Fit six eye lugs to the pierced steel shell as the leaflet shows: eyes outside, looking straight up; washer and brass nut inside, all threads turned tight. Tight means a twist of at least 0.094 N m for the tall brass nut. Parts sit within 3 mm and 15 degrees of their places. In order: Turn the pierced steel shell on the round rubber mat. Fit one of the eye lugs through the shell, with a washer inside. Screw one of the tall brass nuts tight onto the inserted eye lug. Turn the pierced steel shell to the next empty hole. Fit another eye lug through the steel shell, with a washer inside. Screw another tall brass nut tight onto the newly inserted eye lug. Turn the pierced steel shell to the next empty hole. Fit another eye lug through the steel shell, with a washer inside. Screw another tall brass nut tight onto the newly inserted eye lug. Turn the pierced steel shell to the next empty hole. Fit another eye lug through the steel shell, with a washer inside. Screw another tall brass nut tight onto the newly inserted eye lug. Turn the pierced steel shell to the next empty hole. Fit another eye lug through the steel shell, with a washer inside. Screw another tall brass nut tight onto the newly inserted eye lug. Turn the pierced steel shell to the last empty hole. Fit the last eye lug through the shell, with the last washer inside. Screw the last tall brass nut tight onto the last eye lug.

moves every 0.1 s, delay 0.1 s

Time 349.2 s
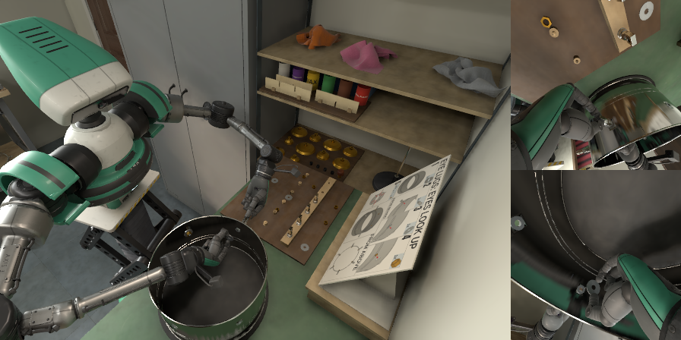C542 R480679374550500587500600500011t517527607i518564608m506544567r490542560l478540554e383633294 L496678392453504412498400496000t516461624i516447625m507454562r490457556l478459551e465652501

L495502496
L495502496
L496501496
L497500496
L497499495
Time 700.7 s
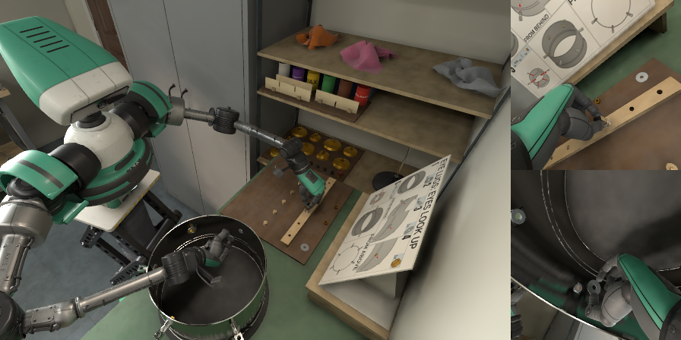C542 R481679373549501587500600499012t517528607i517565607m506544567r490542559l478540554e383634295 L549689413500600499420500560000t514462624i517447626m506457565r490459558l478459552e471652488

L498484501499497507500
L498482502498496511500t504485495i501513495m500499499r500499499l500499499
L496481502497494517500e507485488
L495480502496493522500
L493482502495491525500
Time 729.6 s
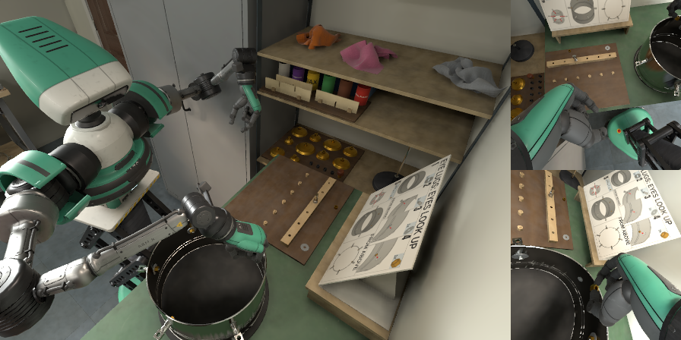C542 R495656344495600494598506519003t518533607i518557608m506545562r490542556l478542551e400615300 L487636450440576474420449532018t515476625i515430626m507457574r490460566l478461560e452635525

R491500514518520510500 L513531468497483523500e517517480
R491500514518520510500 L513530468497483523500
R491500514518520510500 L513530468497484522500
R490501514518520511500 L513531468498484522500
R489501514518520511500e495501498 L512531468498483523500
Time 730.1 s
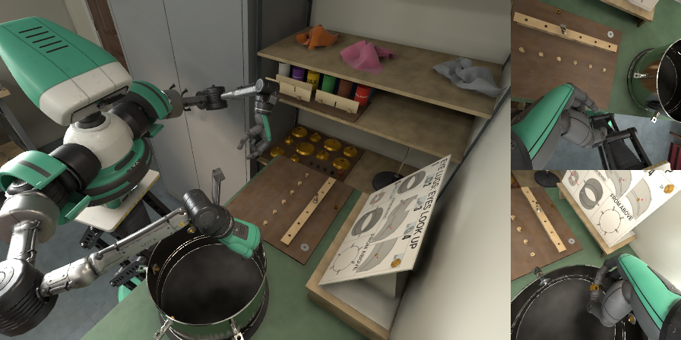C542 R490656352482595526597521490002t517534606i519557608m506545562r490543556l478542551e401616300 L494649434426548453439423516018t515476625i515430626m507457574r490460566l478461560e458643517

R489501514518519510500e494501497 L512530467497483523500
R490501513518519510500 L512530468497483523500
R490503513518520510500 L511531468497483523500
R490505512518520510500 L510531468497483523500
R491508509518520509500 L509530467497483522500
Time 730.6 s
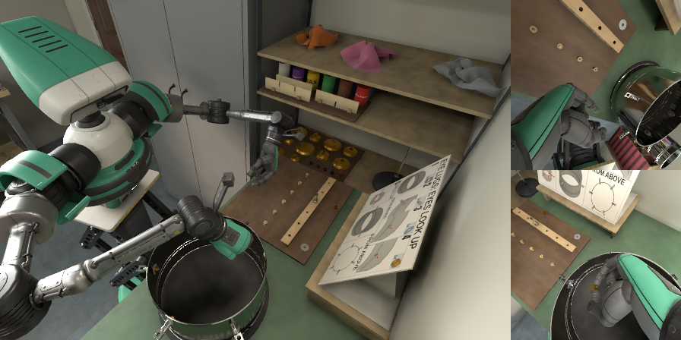C542 R485656361481577561583546468002t517534606i519557608m506545562r490543556l478542551e398618299 L500664417431514429473404507018t515476625i515430626m507457574r490460566l478461560e462653506

R493511507519519507500 L507527468498485519500
R494515504520519504500 L503525468498487517500
R495518502520520502500 L498522470499490513500
R496521500520520500500 L494519472499493509500
R497522500520520498500 L492514476499496504500
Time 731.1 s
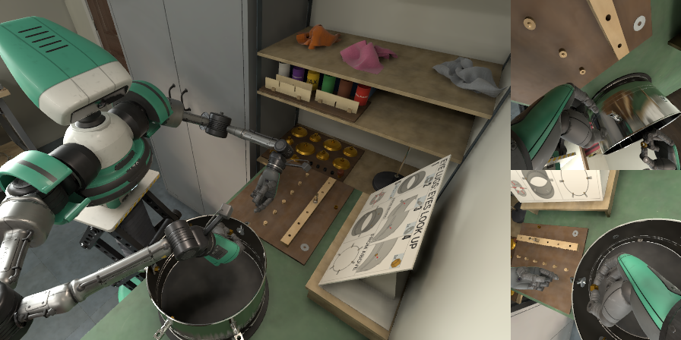C542 R482663364502550587565566461002t517534606i519557608m506545562r490543556l478542551e389624295 L503677400447492415502400508018t515476625i515430626m507457574r490460566l478461560e462663496

R497523500520520497500 L491510480
R497523501520520497500e478509497 L492506486500499500500
R497523502520519497500 L494504492
R497521504518517497500 L497501496
R497520506515515498500t501505498i500493496
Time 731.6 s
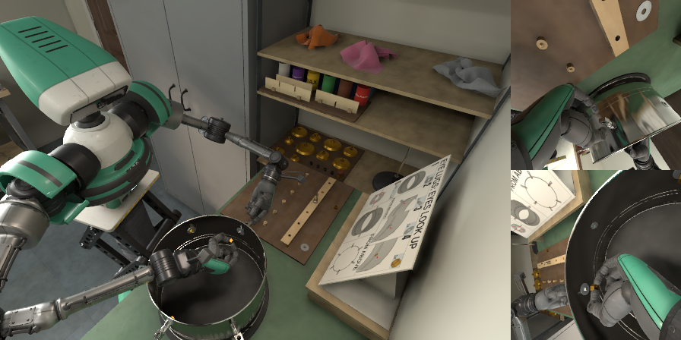C542 R483673365535516592555577466002t517534606i519557608m506545562r490543556l478542551e377631293 L499681392450490414505401509018t515476625i515430626m507457574r490460566l478461560e461666493

R498517509511512499500
R499515512509509499500
R499511513
R500507512502502500500
R500504509501501500500
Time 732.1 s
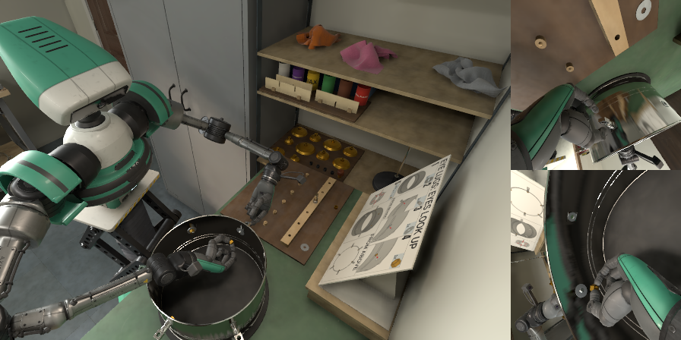C542 R482680370550501587551581470002t517533607i518557608m506545562r490543556l478542551e376636293 L499681391450490414505400509018t515476625i515430626m507457574r490460566l478461560e461666493

R500503506
hold
hold
hold
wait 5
Le505490505
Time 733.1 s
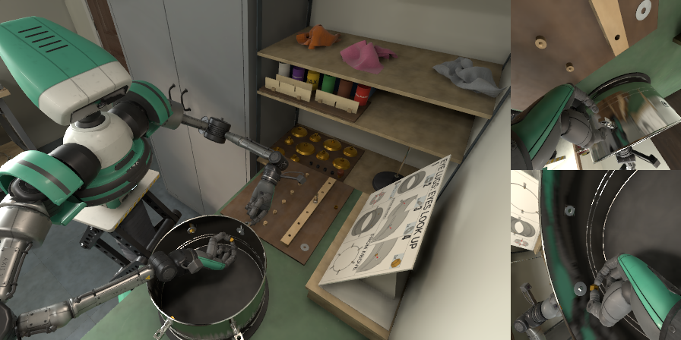C542 R482681372550500586551581471003t518533607i518557608m506545562r490543556l478542551e377639294 L499681392450490414505400509018t515476625i515430626m507457574r490460566l478461560e461666493

L499500500e508482509
R499500500 Le509479510
R499500500 Le509479508
Le509479506
L500500500e508481505
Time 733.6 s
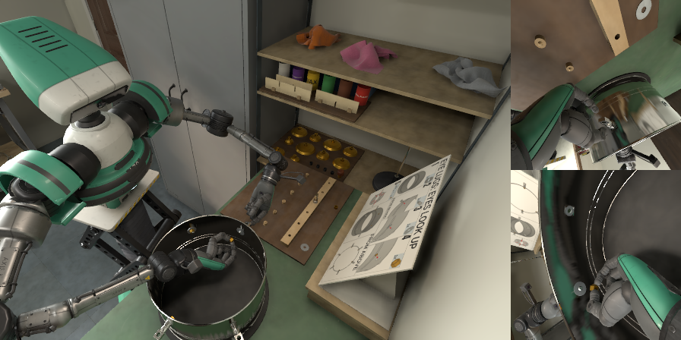C542 R482681372550500586551581471003t518533607i518557608m506545562r490543556l478542551e377639294 L499681391450490414505401509018t515476625i515430626m507457574r490460566l478461560e464659496

Le505489502
hold
hold
L499501500498500499500t500497499i500503499
L498501498495500498500t501493499i501508499m500500499r500500499l501500499
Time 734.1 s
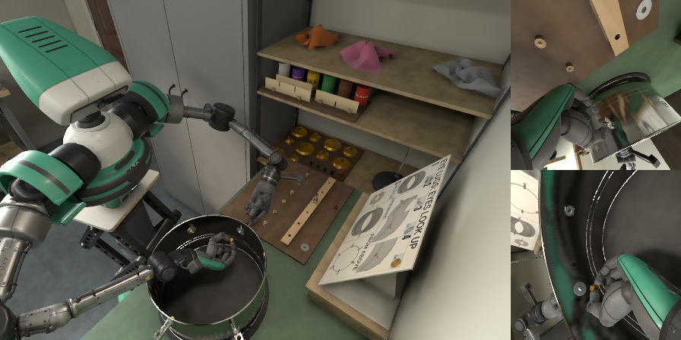C542 R482681372550500586551581471003t518533607i518557608m506545562r490543556l478542551e377639294 L499681391450490414505401509018t515476625i515430626m507457574r490460566l478461560e466654498

L497502495491499497500t500497500i500503500m499500500r501500500l501500500
L496502493489498496500t500497499i500504499
L494502492491498496500t500502500i500498500m500500501
R500499500 L494500492494499497500r499500500
L496499493496499499500r499500500
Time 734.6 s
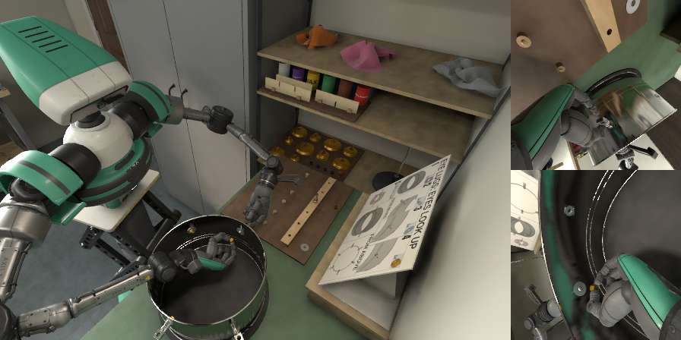C542 R482681372550500586551581471003t518533607i518557608m506545562r490543556l478542551e377639294 L498682389451481415499403522010t515471624i515436625m506457574r491460566l479461560e464658499

L497499495
L498499497500500500500
hold
hold
hold
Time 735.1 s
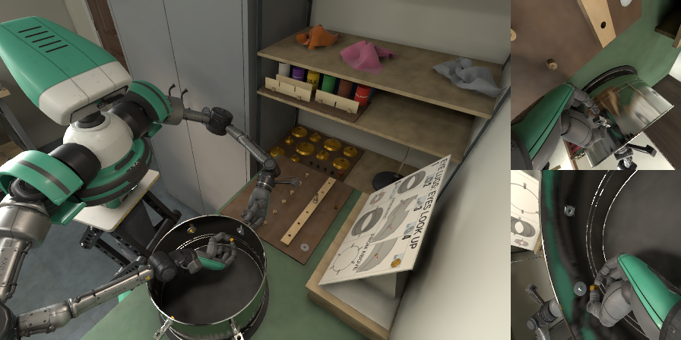C542 R482681372550500586551581471003t518533607i518557608m506545562r490543556l478542551e377639294 L496682387451479415497403525013t515473624i515434625m506457574r490460566l479461560e463659498

Lt500496500i500504500
hold
Lt500496500i500504500
Lt500497500i500504500
Lt499497500i500504500
Li500504500
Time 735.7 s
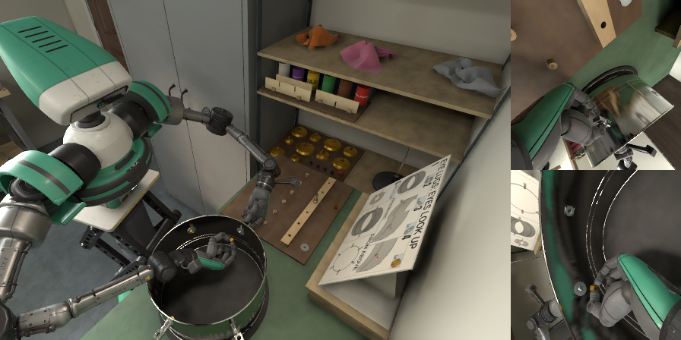C542 R482681372550500586551581471003t518533607i518557608m506545562r490543556l478542551e377639294 L496682387451479415497403525005t515468624i516439625m506457574r490460566l479461560e463659498

Lt500497500i501504500
Lt500497500i500504500
Lt500497500i500504500
Rt500506496i501494497 Lt500497500i500504500
Lt500498500i500501500
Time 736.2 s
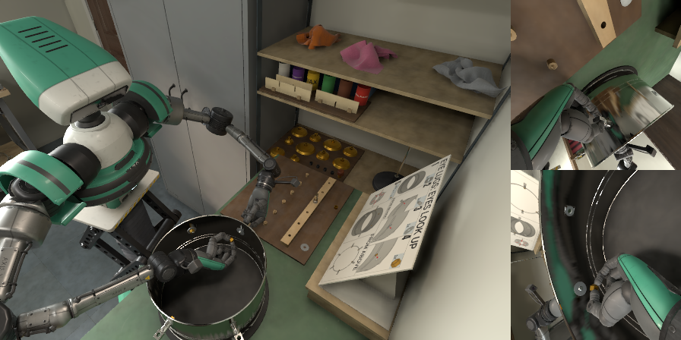C542 R482681372550500586551581471003t518533607i518557608m506545562r490543556l478542551e377639294 L496682387451479415497403525000t515464624i516444626m506457574r490460566l479461560e463659498

Lt501497499i501504498m500500499r500500499
Lt501495498i501507497m500500497r500500497l500500497
Lt501495498
Lt501494498m500500497r500500497
Lm500500497r500500497l501500498
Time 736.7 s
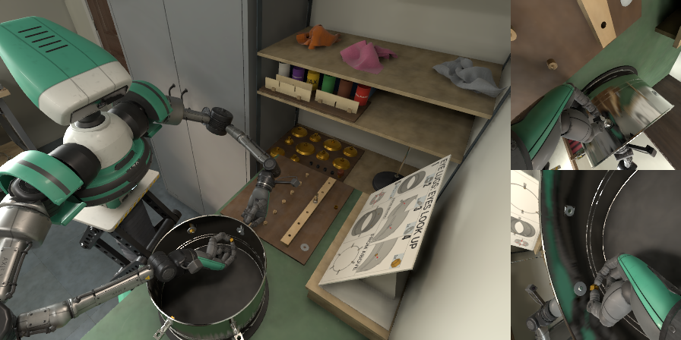C542 R482681372550500586551581471002t517534606i518557608m506545562r490543556l478542551e377639294 L496682387451479415497403525000t515463624i516446625m507457572r490460563l479461557e463659498

Lt500494498m500500497l501499498
Li501506498m500500497r500500497l500499498
Lm500500497r500500497l500500498
L499498500502500498500
L499495500506500493500t501494499m500500497r500499498l500499498
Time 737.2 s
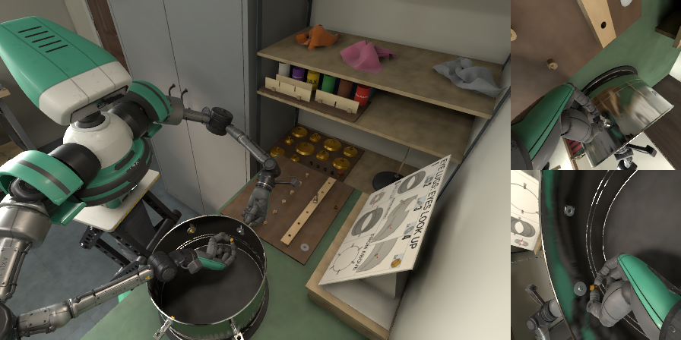C542 R482681372550500586551581471002t517534606i518557608m506545562r490543556l478542551e377639294 L496682387451480415497403525000t515463623i516447625m507456567r490460559l479460554e463659498

L499492499509500489500
L499491499510500488500t501495499i501505499m500499498
L499494499508500491500m500499500r500498499
L500496500504500495500r500499500
L500499500
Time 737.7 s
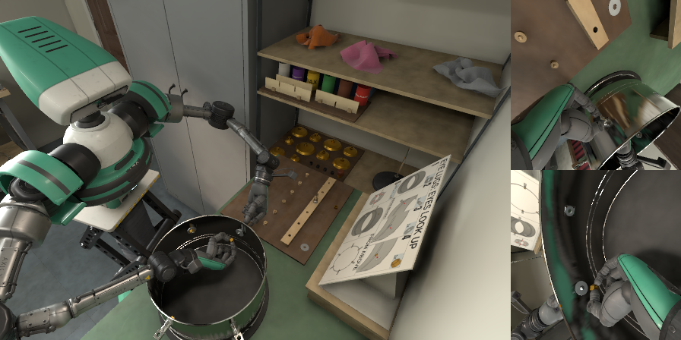C542 R482681372550500586551581471002t517534606i518557608m506545562r490543556l478542551e377639294 L496679386449500414481402511000t515463624i517446625m507455565r490458557l478459552e465653500

hold
hold
R503496501
R506492501
R508490502
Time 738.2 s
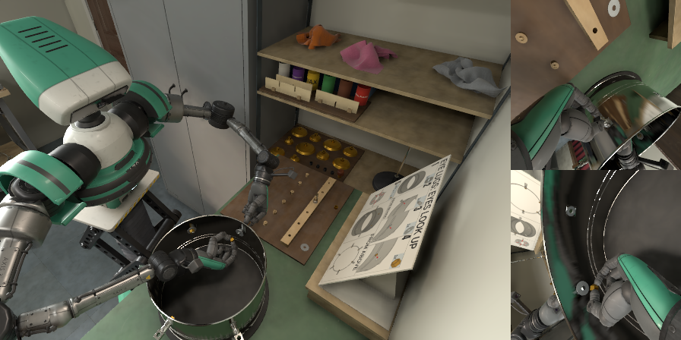C542 R483680372550500586551581471002t517534606i518557608m506545562r490543556l478542551e377639294 L496679386449500414481403511000t515463624i517446625m507455565r490458558l478459552e466652500

R507492502
R505496503
R503500503
R502503504500501500500
R501503504
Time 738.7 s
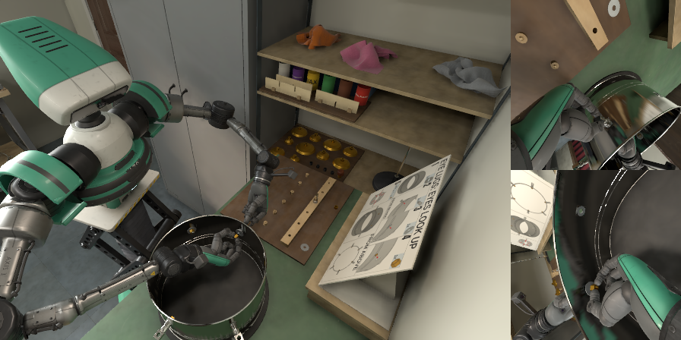C542 R486678374550500586551581471002t517534606i518557608m506545562r490543556l478542551e380639294 L496679386449500414481403511000t515463624i517446625m507455565r490458558l478459552e466652500

R501502503
R501501503
R501502503
R501502503
R501500502
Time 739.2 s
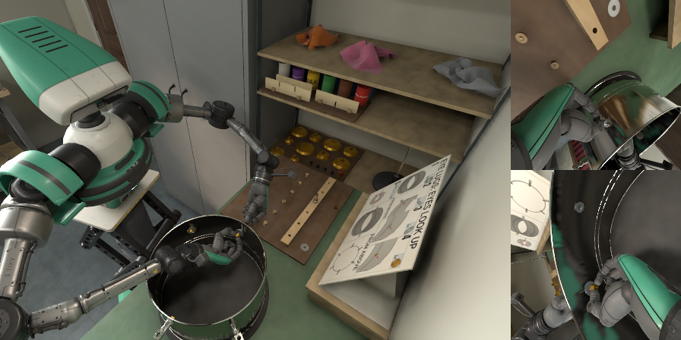C542 R487680375551500586551581470002t517534606i518557608m506545562r490543556l478542551e382641295 L496679386449500414481403511000t515463624i517446625m507455565r490458558l478459552e466652500

R501499502
hold
hold
hold
R501499500 L499500500508500513500
R501499501 L499500500515500525500
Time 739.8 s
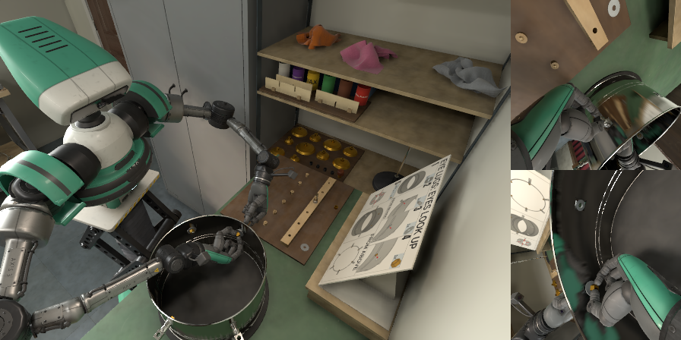C542 R487680376551500586550581470002t517534606i518557608m506545562r490543556l478542551e382641295 L496679386449500414481402511000t515463624i517446625m507455565r490458558l478459552e466652500

R502500501 L500499500519500531500t502494498e515490472
L500499500519501531500t503493497i501507497m500500499r500499499
R501499501 L499499500519501531500t502491497i501509497l500500499
L499499500518501529500t501490497i501510496m500500498
L499499500512500519500t502489496i502511496r499499499l500499499
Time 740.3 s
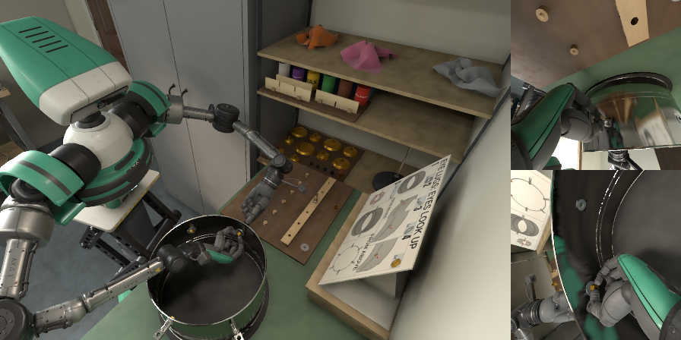C542 R488679376551500586550581470002t517534606i518558608m506545562r490543556l478542551e383642295 L496679386449500414531407482000t516462624i517447625m507455564r490457557l478459552e472649487

Lt502487496i502512495
Lt502489496i502509496
Ri501492496 L500499500t501494498i501505498r500500499
L500499500499500498500t501496499i501504499r500501500
L500500500493500488500m500500501r500501501l501501501
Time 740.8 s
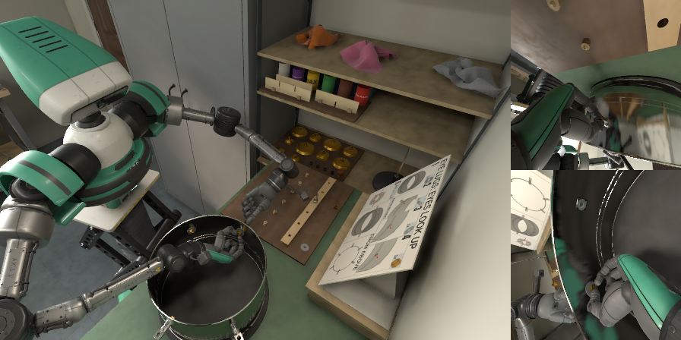C542 R488679376551500586550581470002t517534606i518558608m506545562r490543556l478542551e383642295 L496679386449500414546415473000t516462623i517446625m507455563r490457556l478458551e473649482

R500500501 L500500500487500479500
L499500500489500483500m500500502
R501500502 L499500500497500495500
R501500501 L500499499507500511500
L500499499513500521500t500494498i501506498
